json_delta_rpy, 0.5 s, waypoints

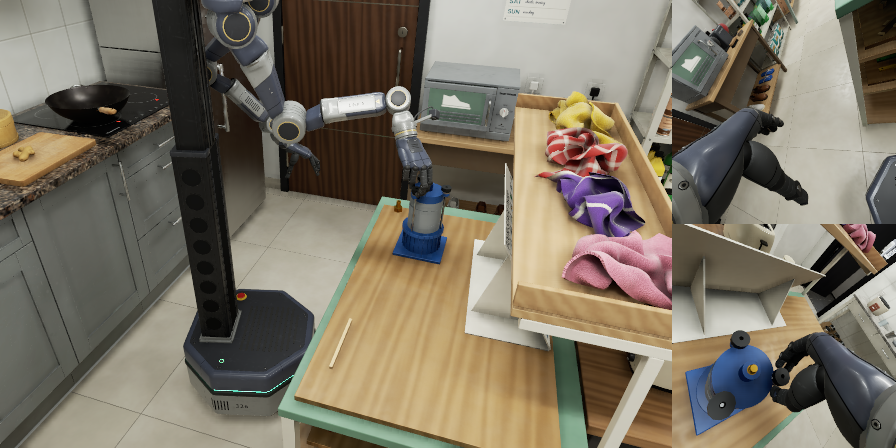R 556 -247 1031, 0 0 -100, 42 -91 0, 28, tips 15 24 124, 25 66 125, 6 68 126, -10 42 56, -22 42 51. L 191 289 797, 0 0 -100, -96 -29 0, 96, tips 15 12 123, 21 -106 124, 4 -106 125, -13 -107 122, -28 -104 102. Base. Camera 370 -1440 1655, -2 85 -53, 100 4 2

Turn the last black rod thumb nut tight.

{"right": {"position": {"x": 0.6, "y": -0.8, "z": 0.9}, "rotation": {"roll": -0.1, "pitch": -0.2, "yaw": 61.1}, "thumb": {"thumb_x": -0.2, "thumb_y": 0.4, "thumb_z": 0.0}, "index": {"index_x": -1.0, "index_y": 2.0, "index_z": 0.0}, "middle": {"middle_x": 0.0, "middle_y": -0.5, "middle_z": -0.1}, "ring": {"ring_x": 0.0, "ring_y": -1.3, "ring_z": 7.4}, "little": {"little_x": 0.0, "little_y": -2.4, "little_z": 4.2}}, "left": {"position": {"x": 0.0, "y": -0.6, "z": 0.2}, "rotation": {"roll": 0.1, "pitch": 0.0, "yaw": 0.0}}, "base": {"forward": 0.0, "left": -0.3, "turn_left": 0.0}}
